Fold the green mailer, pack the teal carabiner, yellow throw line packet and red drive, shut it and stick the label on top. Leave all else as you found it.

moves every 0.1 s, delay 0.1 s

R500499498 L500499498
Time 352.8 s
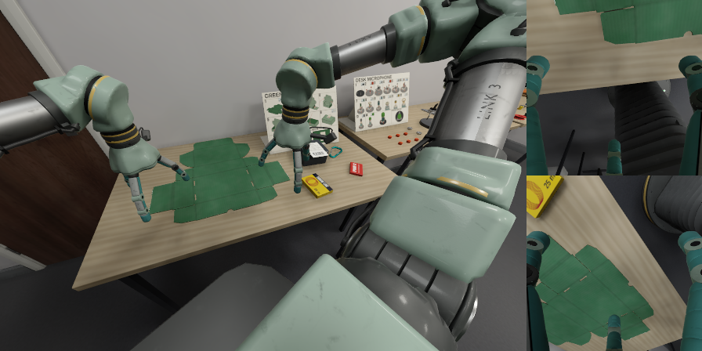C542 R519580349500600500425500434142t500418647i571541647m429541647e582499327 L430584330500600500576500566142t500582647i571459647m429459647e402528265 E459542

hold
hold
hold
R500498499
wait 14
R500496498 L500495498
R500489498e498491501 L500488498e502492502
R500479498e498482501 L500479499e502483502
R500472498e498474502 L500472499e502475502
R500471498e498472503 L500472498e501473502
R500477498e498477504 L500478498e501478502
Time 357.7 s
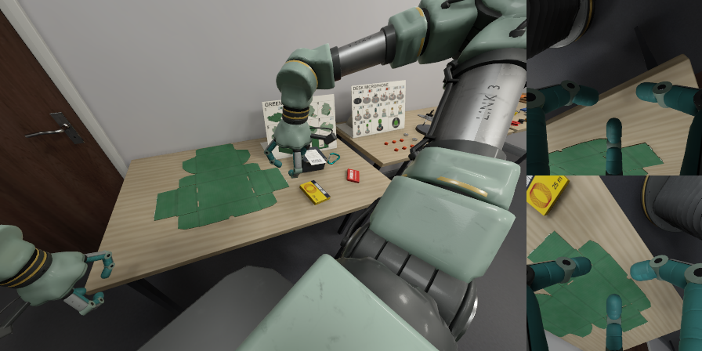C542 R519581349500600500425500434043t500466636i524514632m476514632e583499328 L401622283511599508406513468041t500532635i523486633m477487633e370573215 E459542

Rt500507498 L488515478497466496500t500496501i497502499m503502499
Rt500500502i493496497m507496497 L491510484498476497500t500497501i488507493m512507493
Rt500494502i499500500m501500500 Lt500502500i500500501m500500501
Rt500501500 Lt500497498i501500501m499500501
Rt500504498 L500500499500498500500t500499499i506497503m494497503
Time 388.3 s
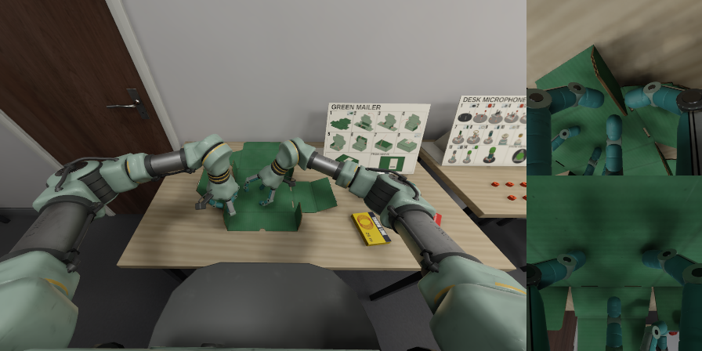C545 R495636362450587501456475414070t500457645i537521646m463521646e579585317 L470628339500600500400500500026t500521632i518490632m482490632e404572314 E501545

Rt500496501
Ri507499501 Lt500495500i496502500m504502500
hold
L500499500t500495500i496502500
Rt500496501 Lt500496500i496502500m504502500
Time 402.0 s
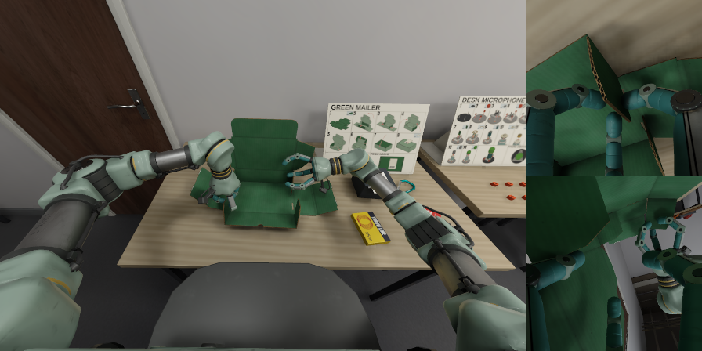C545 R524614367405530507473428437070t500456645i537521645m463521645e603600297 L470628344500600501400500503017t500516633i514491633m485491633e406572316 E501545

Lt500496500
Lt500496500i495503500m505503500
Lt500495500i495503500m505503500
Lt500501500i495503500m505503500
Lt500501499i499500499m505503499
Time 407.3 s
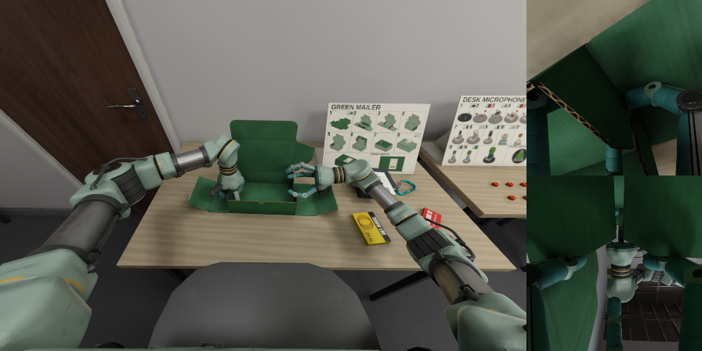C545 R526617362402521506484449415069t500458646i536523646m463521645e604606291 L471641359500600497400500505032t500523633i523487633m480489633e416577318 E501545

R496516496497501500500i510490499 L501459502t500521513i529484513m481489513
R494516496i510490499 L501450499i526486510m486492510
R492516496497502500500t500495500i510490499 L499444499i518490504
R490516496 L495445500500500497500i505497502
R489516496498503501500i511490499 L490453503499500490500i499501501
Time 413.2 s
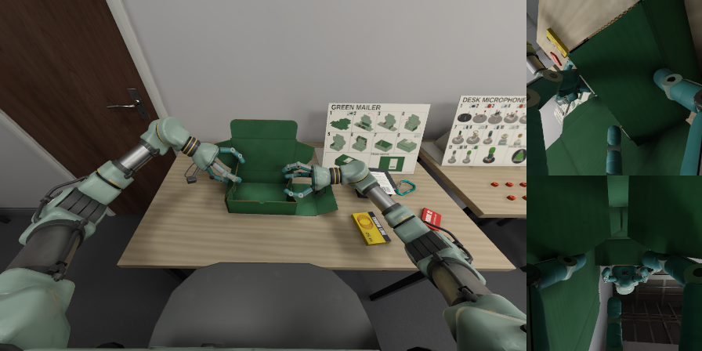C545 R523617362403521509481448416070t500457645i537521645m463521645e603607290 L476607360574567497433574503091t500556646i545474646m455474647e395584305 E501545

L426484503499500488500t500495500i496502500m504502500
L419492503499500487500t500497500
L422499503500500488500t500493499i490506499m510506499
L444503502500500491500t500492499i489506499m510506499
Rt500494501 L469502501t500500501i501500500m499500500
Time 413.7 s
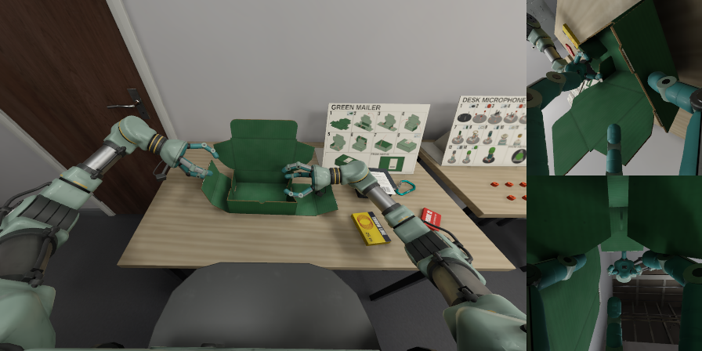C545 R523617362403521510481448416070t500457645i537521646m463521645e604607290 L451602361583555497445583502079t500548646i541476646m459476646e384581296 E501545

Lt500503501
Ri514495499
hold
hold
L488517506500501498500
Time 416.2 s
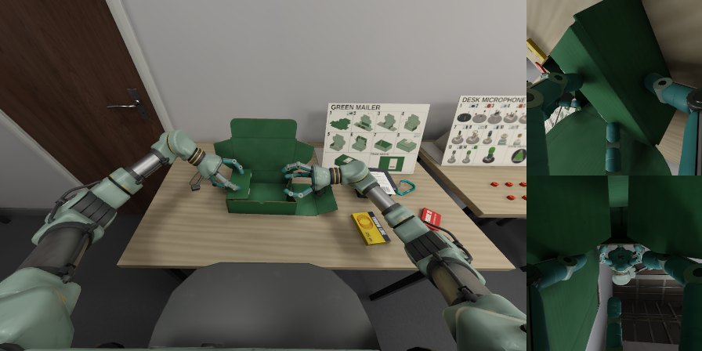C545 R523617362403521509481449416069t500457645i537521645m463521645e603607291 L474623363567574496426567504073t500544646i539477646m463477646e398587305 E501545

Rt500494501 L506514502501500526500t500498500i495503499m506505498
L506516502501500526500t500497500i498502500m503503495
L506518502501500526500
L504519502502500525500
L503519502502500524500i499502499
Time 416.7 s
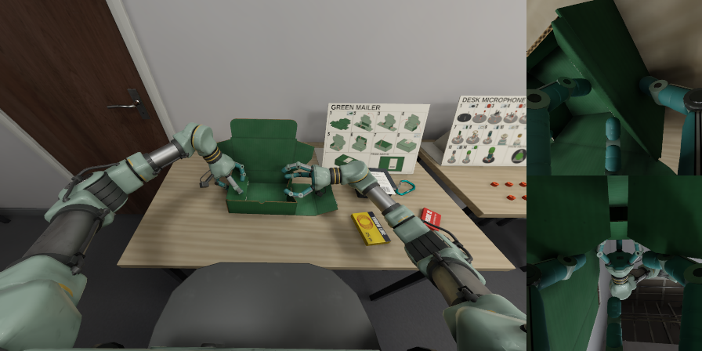C545 R523617362403521509481448416070t500457646i537521645m463521645e603607291 L476629364538593498408538505055t500539646i531481645m473483640e405579313 E501545

L501518502501500522500t500498499m500501499
L499517502501500520500t500497499i497503499m501502499
Ri514496500 L497516502501500518500t500496499i497504499m502502499
L497514502501500515500t500496498i496504498m503503498
L496511502501500512500t500496499i496504498m503503498
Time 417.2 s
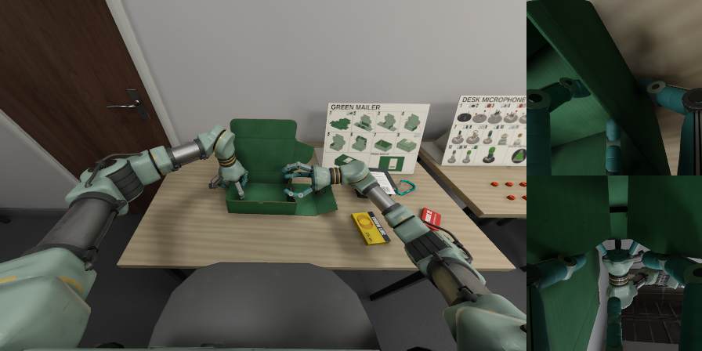C545 R522617362403521509481448416070t500457646i537522646m463521645e603607291 L475636365510599499401510506050t500535644i528483644m475484639e415574319 E501545

L495508502501500509500t500497498i495503497m504503497
L494507502t500497498i495504497m504504497
L493506502i496503498m502503498
L493505502t500494493i492506491m507506491
Ri514495499 L492505502t500496492i494505491m504505492
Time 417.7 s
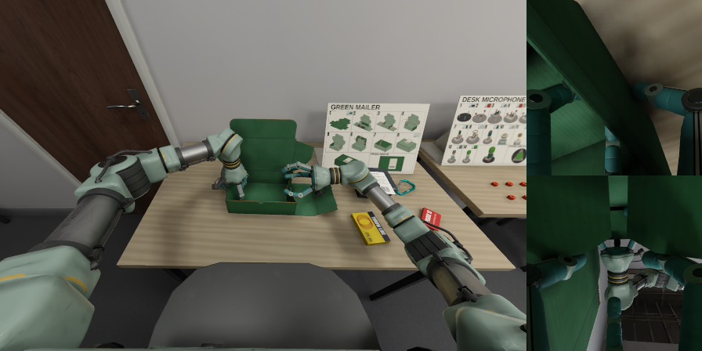C545 R522617362403521509481448416070t500457646i537522646m463521645e603607291 L474639366501600500400501506042t500530641i525484641m478485635e419573321 E501545

L492505502t500494493i492507491m507507492
L491503502m506507494
L490503503t500494494i491508490m509510494
L490502503t500493492i490509490m510510494
Lt500487493i485512490m515514493
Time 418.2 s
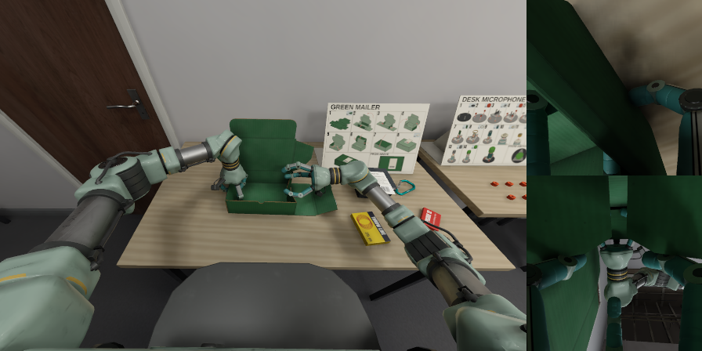C545 R522617362403520509481448416069t500457646i537521646m463521645e603607290 L472641366501600500400501506031t500524632i519486632m483485629e419574320 E501545

Rt500493500 L492499502t500489496i486511491m513513494
Lt500492498m510512495
Lm508512494
Ri515495500
Lt500493498i488509490m508512493
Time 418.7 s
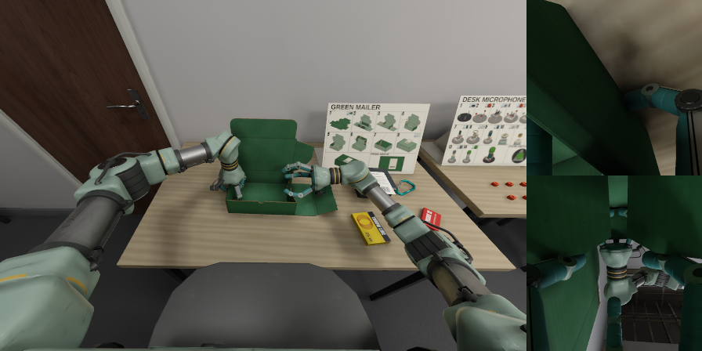C545 R522617362403521509481449416070t500457645i537521646m463521645e603607290 L471641366500600500400500506019t500518630i515489632m491488629e418574320 E501545

hold
Lt500493499i488509491m507512494
Ri514495499
Lt500493499i488509490m507512493
Lt500493499i487509489m508512492
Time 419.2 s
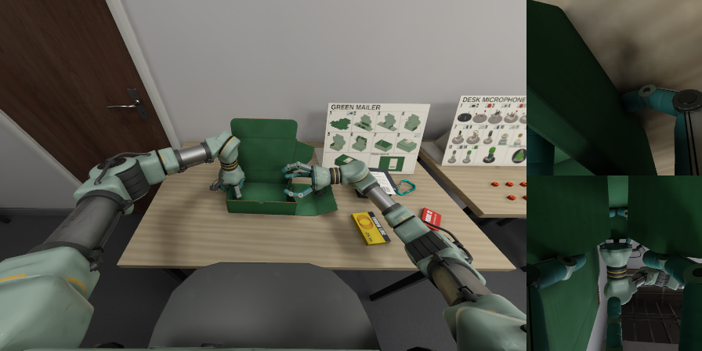C545 R522617362403521509481448416070t500457645i538522646m463521645e603607290 L471641366500600500400500506013t500516630i513491633m494490629e418574320 E501545

Rt500493501
hold
hold
Rt500494501i513494499 Lt500493499i488508489m507512493
hold
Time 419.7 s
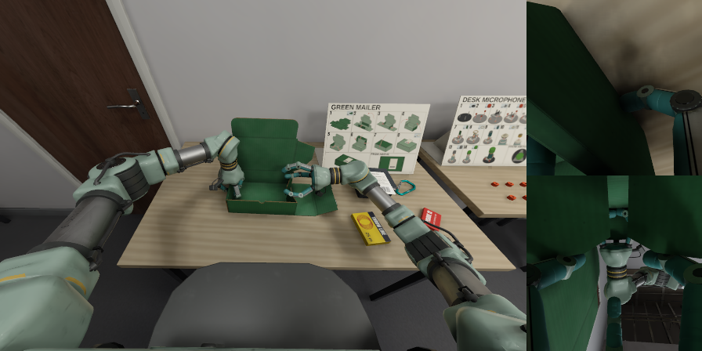C545 R523617362403521509481449416071t500456645i538522646m463521645e603607290 L471641367500600500400500506008t500514630i511493632m496493628e418574320 E501545

Li487507488m507512492
R497514495 Lt500492497i486508486m508512490
R497510495498498500500i513494498
R496499493
R494485491499499501500t500495500
R487473483500502501500t500497500 Lm508513489
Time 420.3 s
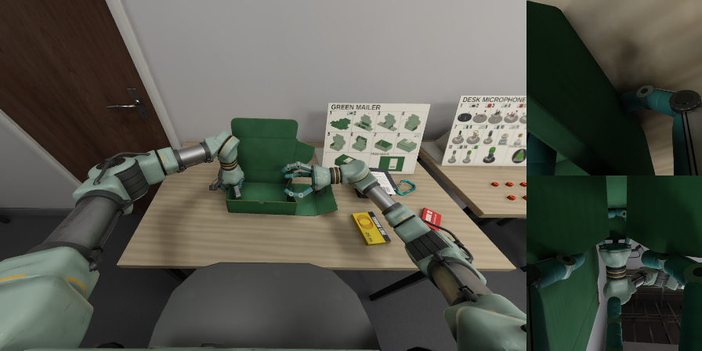C545 R522617362403521509481448416071t500455646i537519645m463521645e603607290 L471641366500600500400500505007t500514631i511493633m496493629e418574320 E501545

R478461475503506502500t500501500i511498500
R470458466504508501500t500505500i498503501
R463460461504509501500i491504501e507508484 L499498497500500500500
R453473461503509501500t500504499i489504501 L499499498
R440489464502508501500i492503500
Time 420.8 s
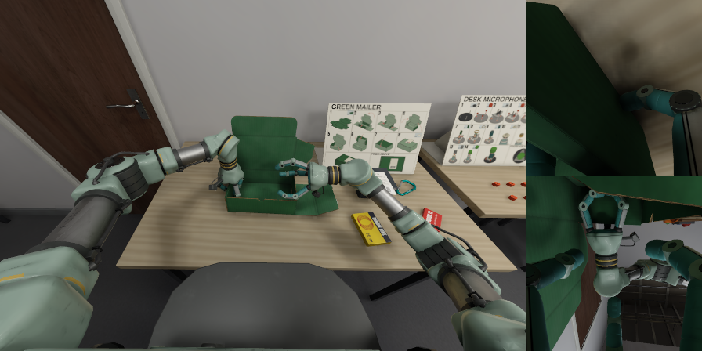C545 R514605352403521516476450417075t500455646i546518645m463521645e608607285 L471641366500600500400500506007t500514632i510494633m496493629e418573319 E501545

R430504466501508501500
R424511467500507501500
R423514472500506501500
R423515479500504501500
R429515489 Lt501492497m508514488
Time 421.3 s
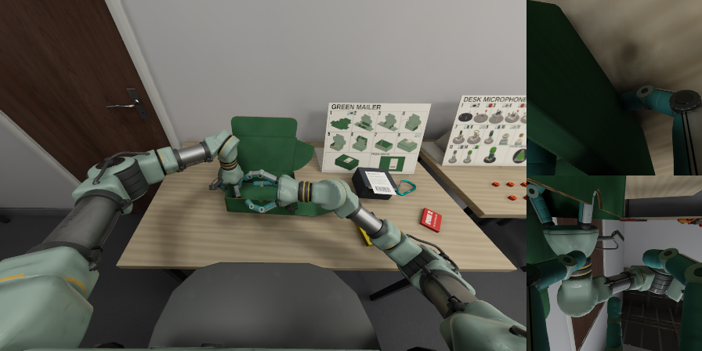C545 R488605339405520526468451419070t500457645i538521645m463521645e597616284 L471641366500600500400500506007t500514632i510494633m496493629e418573319 E501545

R438515495
R454516499500501500500
R470519499
R484521499
R494522499 L501500499
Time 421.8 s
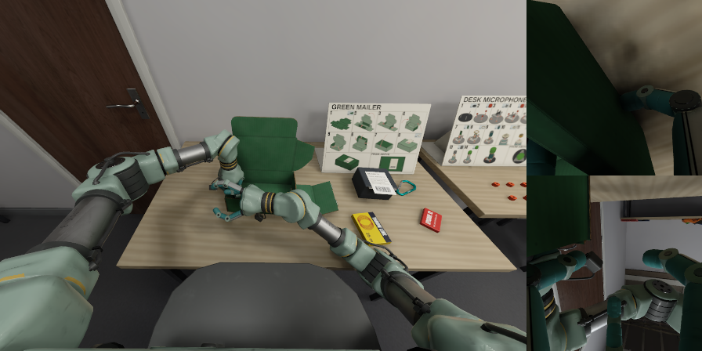C545 R466612337406519528466451420070t500457645i538521645m463521645e577625285 L471641366500600500400500506007t500514632i510494633m496493629e418573319 E501545

R498520499 L501501499
R500518499 L501502499
R500520498t500495501 L501503499
R500522497t500492502 L500505499
R499522496t500490502 L500505499t501492497m507515488
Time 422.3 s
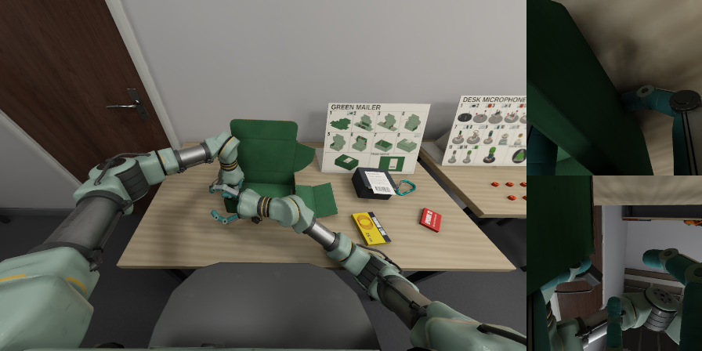C545 R464616339406517530466454418066t500463644i538521645m463521645e575627284 L471642367500600501400500506006t500515632i510494632m497493628e418574320 E501545

R499521495t500488502 Lt501493498i488506488m509511489
Rt500486502 L499503499t500497499i494503495m504505496
Rt500484503 L499499499t500501500i501499501m500499501
Rt500482503 L500498499t500502500i502499501m498499501
Rt500481503 L501497499t500499500i501500500m500499500
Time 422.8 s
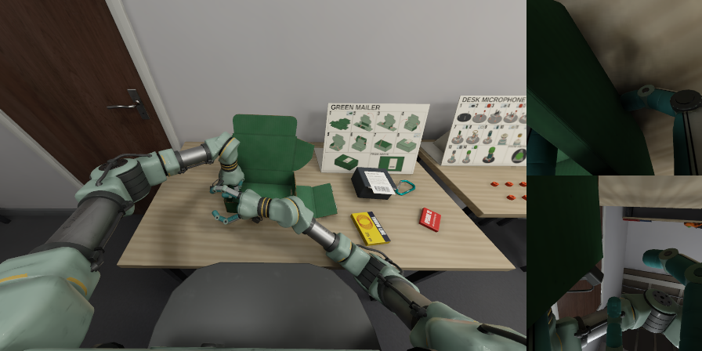C545 R464617339406517530466456417065t500465644i538521645m463521645e575627284 L471643367500600501400500506007t500516632i510494632m496494628e419575320 E501545

R498513495t500480502 Lt500501500i501499500m499499500
R498506496t500479502 L502498500
R498497493t500478502e501498502 L502499500t500507500i507496500m490496502
R500488488t500478501e501498502 L502499500t500502499i503499500m493499502
R503483485e504499501 L502499499t500508500i507496500m488497502
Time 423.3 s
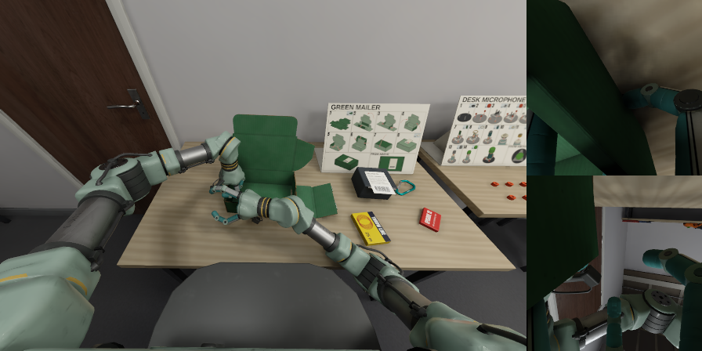C545 R464616338406518530465455418069t500459646i538521645m463521645e575627284 L471642367500600500400500506014t500520633i513493633m493492629e419575320 E501545

R507481484 L502499499t500499500i502499500m494499502
R508484486t500496500 Lt500502500i505497500m492497502
Rt500510500 L502498498i504498500
R503494495t500515500 L502498498
Rt500514499
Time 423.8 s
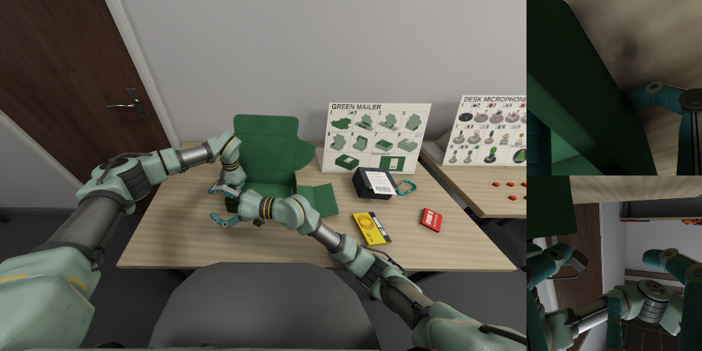C545 R466611332406519528466451420080t500443646i538521645m463521645e577627283 L472642366500600500400500506030t500524632i519489633m481488632e420574319 E501545

R500498499
hold
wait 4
L499498498
hold
hold
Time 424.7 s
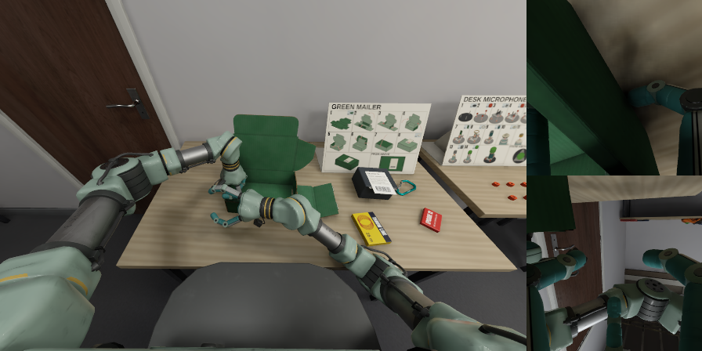C545 R466610332406519528466451420070t500457645i538521645m463521645e577627283 L473642366500600500400500506032t500525632i521488633m480488633e420574319 E501545

hold
R515495491500502500500t500501499i498500499m501500499 L501498498500502501500t500501500i501499500m498500500
R531490487500503498500 L502498497500503502500t500504500i503498500m496498500
R553484492498499490500 L503498496500503502500t500505500i505497500m495497500
R568480505497494481500e565445531 L504497495500502502500t500503500i503498500m497498500
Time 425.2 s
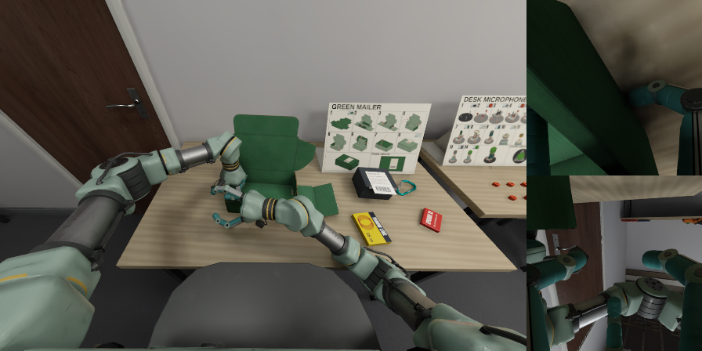C545 R469610331406519530465451421068t500458645i536521644m464521645e580627281 L473642365500600500400500507035t500526632i522487633m478487633e420574319 E501545

R578478521495488472500 L504498496500501502500t500505501i505497501m495497501
R583478530493485467500 L504498497500501502500t500504502i505497503m495497503
R583481533488489467500 L504497497500500502500t500506504i505497504m495497504
R580484530484496470500 L504494497501500502500t500503503
R572493524478509475500 L503493496501500502500t500504504i504498504m496498504
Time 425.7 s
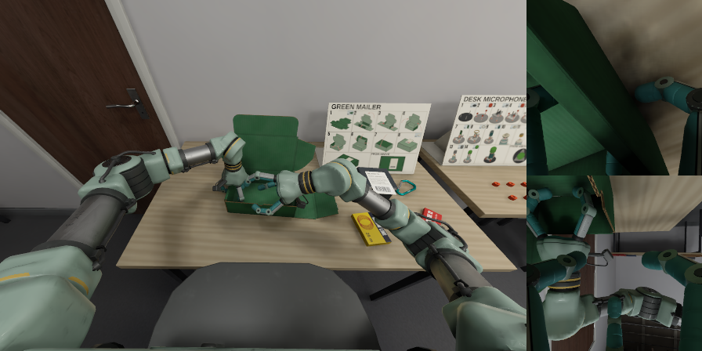C545 R498604337416552516459458419068t500458644i536521644m464521645e604599295 L474641364497600500400497509051t500533635i529483635m471483635e421573320 E501545

R566502519474522480500 L503492496501500502500t500503503
R561510516471532482500 L503493496500500502500t500505506i504497506m496498506
R559514516470537483500 L504493497500500502500t500502503i502499503m498499503
R558515516470538483500 L504494497500500503500t500506506i504497506m496498506
R558515516470537484500 L503494497t500503502i501499502m498499502
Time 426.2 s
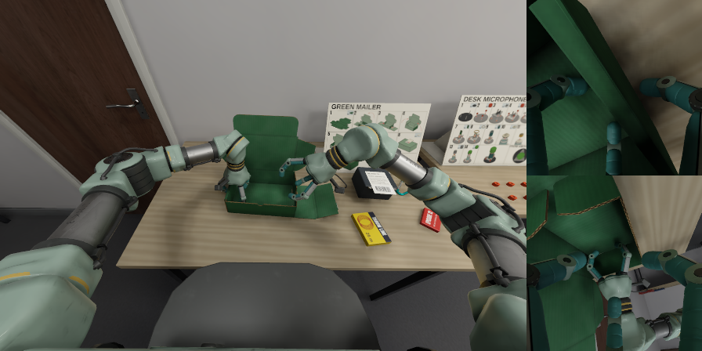C545 R526606346438578511429450451068t500458644i536521644m464521645e614581297 L475639363494600501401494509064t500539642i535480642m465480642e422571321 E501545

R561517514473534488500 L503496496500500502500t500506504i505497504m495497504
R565519512477528493500 L503497496500500502500t500502502i501499502m499499502
R571524509485519501500 L503502497500500502500t500506502i505497502m495497502
R573529505493510509500 L503505498
R561537503499504514500 L501506499
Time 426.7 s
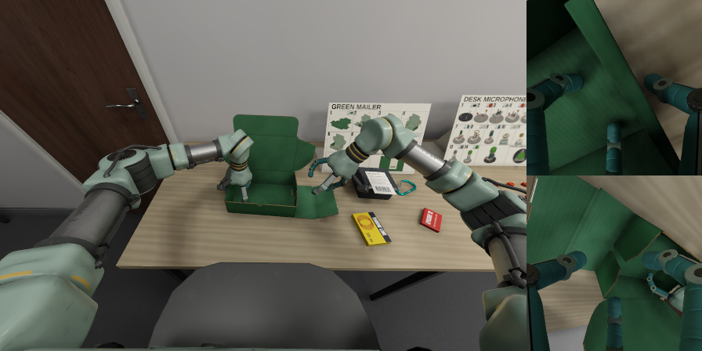C545 R551613352454589504412454504068t500458644i536521644m464521645e620576294 L477638362491600501401491509075t500546646i539477647m461477646e425570322 E501545

R542543501502501516500 L500507498500500501500i503498500
R521543500502500515500 Li504497500m496497500
R506538501502500513500t500499502i502501502m499500502 L499507499i504496501m496496501
R490525501501500509500 Li505495501m495495501
R476513502501500506500t500497502i502501502m498501502 Li505494501m494494501
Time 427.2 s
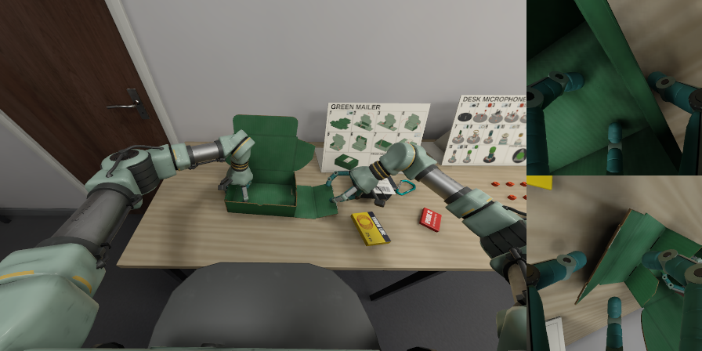C545 R567629353437578505423437507069t500458645i536521645m463522645e626584283 L477638363490600501401490509077t500549647i540479646m460478646e425570323 E501545

R464504503t500498501
R457500503t500497500i502501500m497501500 L499507498i505493501m493494501
R457498503t500498500i502501500m498501500 Li506493502m492493502
R462497502t500496500i503501500m497502500 Li506492502
R472495502t500496500 Lm491492502
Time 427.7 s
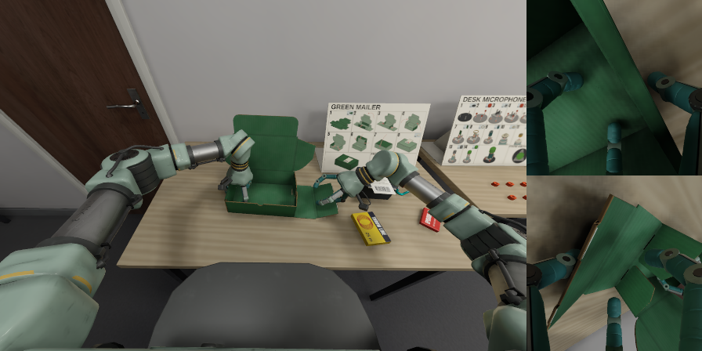C545 R555632354433574506426433506075t500455646i539523646m460523647e621590286 L477638363491600501401490509078t500549647i541478646m461478646e425570323 E501545

R481491501t500495500i503501500m497502500 Li507492501m491493501
R487483501500500501500t500496500 Li507492501
R489474501500500502500t500497500i503502500m497501500 Li506492501m492494500
R486465501500500504500m498501500 Li504493501m494495500
R481459501500500505500t500499500i503502500m497501500
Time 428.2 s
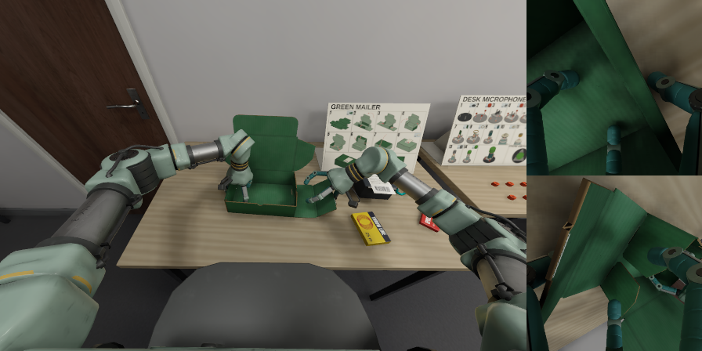C545 R547628355433574506426433507086t500446646i543524646m457525647e618590289 L477638363491600501401491509085t500549647i545475647m455474647e425570323 E501545

R473456502501500506500t500501501m498501500 Li501495501m498497501
R464456502501500507500t500503501 Li499496501m499498501
R456462503501500506500t500505501 Li498497501m501499501
R451470503500500505500t500506500 Li497499501m502499501
R450480504t500505500 Li496500501m503500501
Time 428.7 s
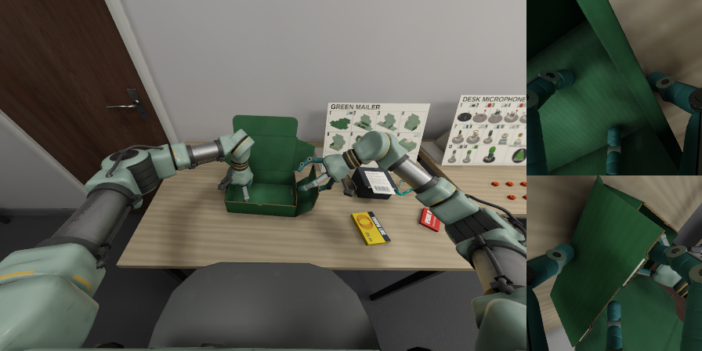C545 R537612356428569507431428506091t500444647i545526646m455526647e615587294 L477638363491600501401491509090t500549647i547472647m452473647e425570323 E501545

R458487503500500503500t500504500 Li495500501m504500501
R488487501501500504500t500504500 Li494501501m505501501
R523483498501500507500 Li493502501
R556481495501500509500 Li492503501m506502501
R574483493501500512500t500504500i496498501m504498500 Li491503500m507503500
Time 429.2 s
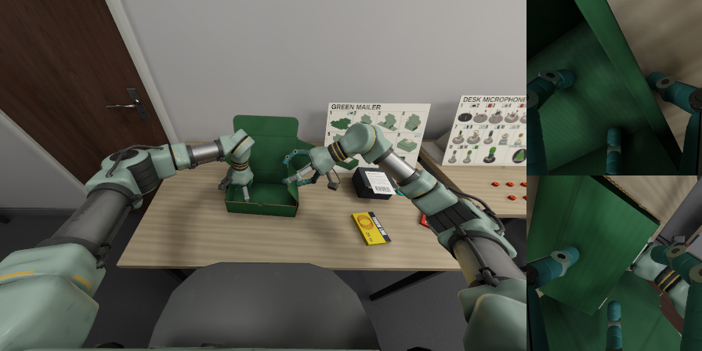C545 R526606357425565507435424506088t500449647i546526646m455526647e611587298 L478638363492600501401492509090t500549647i547472647m453473647e426570322 E501545

R580492492501500512500t500505499i493496500m507497499 Li490504500m508503500
R577499492501500512500t500512498i484491498m516491498 Li490504500m509503500
R555502494501500509500t500520496i475486494m525486494 Li489504500m509502500
Rt500496501i503502501m496502501 Lm508502500
Ri511507502 Li492503500m508502500
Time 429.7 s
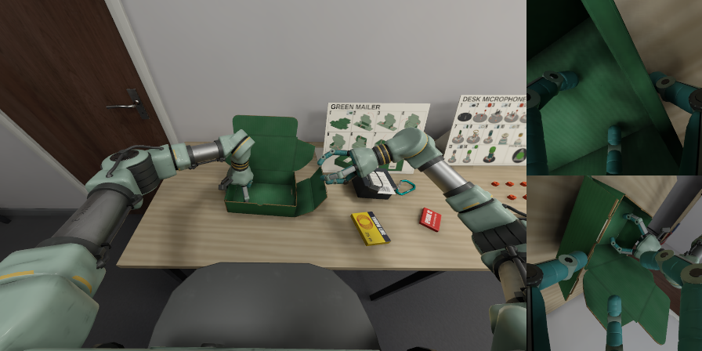C545 R554602354416553508447415505056t500462645i530517645m470518645e624585284 L477638363491600501401491509084t500549647i543474646m455475646e425570323 E501545

R501499499t500487502
Lm506502501
Li496502501
R505509499500500501500i501500500 Li498502501m504502501
R516526499500500503500 Li499501502m503501501
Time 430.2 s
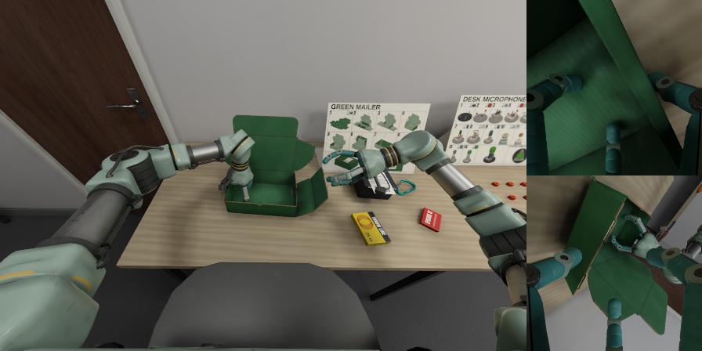C545 R557602354415551508449414505080t500452647i541524647m459524647e626585282 L477638363491600501401491509078t500549647i538476646m460476646e425570322 E501545

R521543499
R518553498 Li500501502m502501501
R503553499501500501500 Li501501501
R482547501 Li502500501m501501500
R465535502 Li503500501
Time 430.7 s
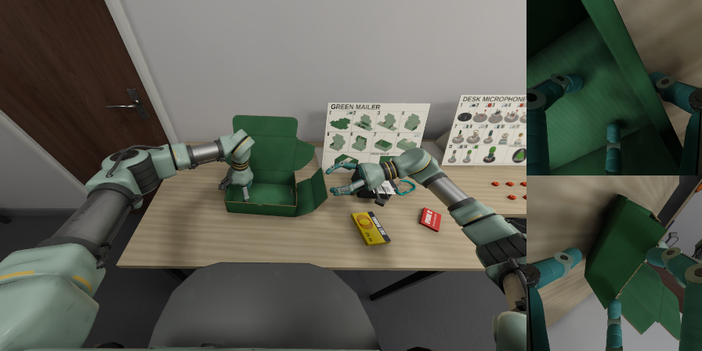C545 R563618354413549508452413505080t500452647i541524647m458524647e625590280 L477638363491600501401491509078t500549647i538477647m460476647e425570323 E501545

R454521503500500500500 Li504499501m500500501
R453510503e478519511 Li505499501m499500501
R456503503500500501500
R459497503 Li506499501
R462491502500500499500 Li507499501m497500500
